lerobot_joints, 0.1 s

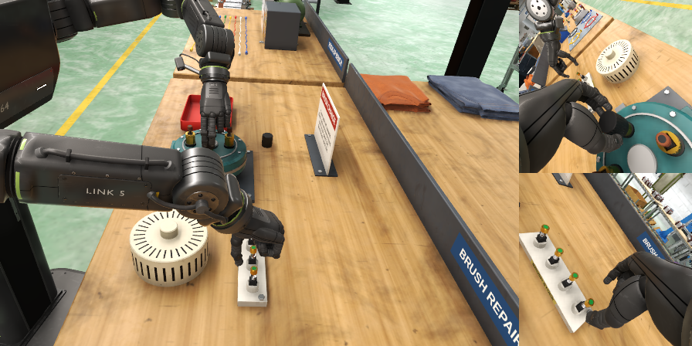R joints 96 38 -110 65 111 -42 -16, 675 -216 974, 0 0 -100, 81 58 0, 30, tips 13 10 105, 12 69 105, 5 37 62, -9 33 56, -18 33 50. L joints 104 41 -107 102 110 -46 -21, 509 66 1017, 0 2 -100, -28 96 2, 35, tips 13 -15 104, 20 -63 105, 5 -63 105, -8 -34 55, -18 -33 49. Torso joints 729. Base. Camera 732 -655 1435, -12 82 -56, 98 19 7
{"right_j1.pos": 96.5, "right_j2.pos": 38.0, "right_j3.pos": -109.9, "right_j4.pos": 64.9, "right_j5.pos": 111.1, "right_j6.pos": -41.6, "right_j7.pos": -15.9, "right_grip.pos": 38, "right_thumb_x.pos": 12.7, "right_thumb_y.pos": 9.8, "right_thumb_z.pos": 104.7, "right_index_x.pos": 12.4, "right_index_y.pos": 69.0, "right_index_z.pos": 105.4, "right_middle_x.pos": 5.0, "right_middle_y.pos": 36.6, "right_middle_z.pos": 62.1, "right_ring_x.pos": -8.6, "right_ring_y.pos": 33.4, "right_ring_z.pos": 55.9, "right_little_x.pos": -17.6, "right_little_y.pos": 33.0, "right_little_z.pos": 49.6, "left_j1.pos": 103.8, "left_j2.pos": 40.8, "left_j3.pos": -106.6, "left_j4.pos": 101.7, "left_j5.pos": 110.5, "left_j6.pos": -46.4, "left_j7.pos": -20.9, "left_grip.pos": 43, "left_thumb_x.pos": 12.6, "left_thumb_y.pos": -15.2, "left_thumb_z.pos": 104.2, "left_index_x.pos": 20.0, "left_index_y.pos": -62.9, "left_index_z.pos": 105.2, "left_middle_x.pos": 5.3, "left_middle_y.pos": -62.7, "left_middle_z.pos": 104.8, "left_ring_x.pos": -8.2, "left_ring_y.pos": -33.5, "left_ring_z.pos": 55.4, "left_little_x.pos": -17.8, "left_little_y.pos": -33.3, "left_little_z.pos": 49.1, "t1.pos": 728.6, "forward.pos": 0.0, "left.pos": 0.0, "turn_left.pos": 0.0}

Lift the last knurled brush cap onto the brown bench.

{"right_j1.pos": 96.2, "right_j2.pos": 38.0, "right_j3.pos": -109.9, "right_j4.pos": 65.0, "right_j5.pos": 111.1, "right_j6.pos": -41.4, "right_j7.pos": -16.0, "right_grip.pos": 38, "right_thumb_x.pos": 12.4, "right_thumb_y.pos": 9.7, "right_thumb_z.pos": 104.7, "right_index_x.pos": 12.4, "right_index_y.pos": 69.9, "right_index_z.pos": 105.4, "right_middle_x.pos": 5.0, "right_middle_y.pos": 36.6, "right_middle_z.pos": 62.2, "right_ring_x.pos": -8.7, "right_ring_y.pos": 33.3, "right_ring_z.pos": 55.9, "right_little_x.pos": -17.7, "right_little_y.pos": 33.0, "right_little_z.pos": 49.3, "left_j1.pos": 93.7, "left_j2.pos": 34.0, "left_j3.pos": -94.7, "left_j4.pos": 84.4, "left_j5.pos": 126.5, "left_j6.pos": -70.6, "left_j7.pos": -66.1, "left_grip.pos": 35, "left_thumb_x.pos": 12.6, "left_thumb_y.pos": -20.2, "left_thumb_z.pos": 104.2, "left_index_x.pos": 20.0, "left_index_y.pos": -57.8, "left_index_z.pos": 105.3, "left_middle_x.pos": 5.3, "left_middle_y.pos": -58.7, "left_middle_z.pos": 104.8, "left_ring_x.pos": -8.3, "left_ring_y.pos": -33.4, "left_ring_z.pos": 55.3, "left_little_x.pos": -17.9, "left_little_y.pos": -33.2, "left_little_z.pos": 49.7, "t1.pos": 730.7, "forward.pos": -0.1, "left.pos": 0.1, "turn_left.pos": 0.0}
